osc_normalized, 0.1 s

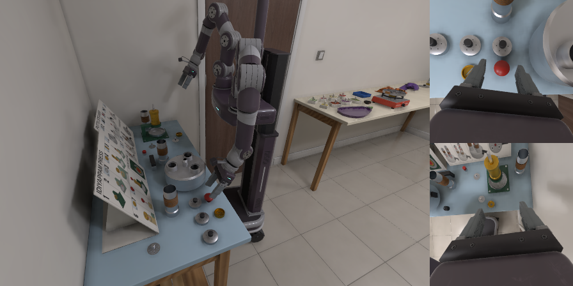R 298 -332 317, 53 16 -83, 28 -96 -1, 75. L 245 406 70, 56 4 -83, 5 -100 -1, 64. Base. Camera 376 1037 690, -19 -84 -52, -98 21 2

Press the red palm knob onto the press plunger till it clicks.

[0.000, 0.000, 0.000, 0.000, 0.000, 0.000, -0.60, 0.023, -0.009, -0.051, -0.004, -0.006, 0.000, -0.37, 0.000, 0.000, 0.000]
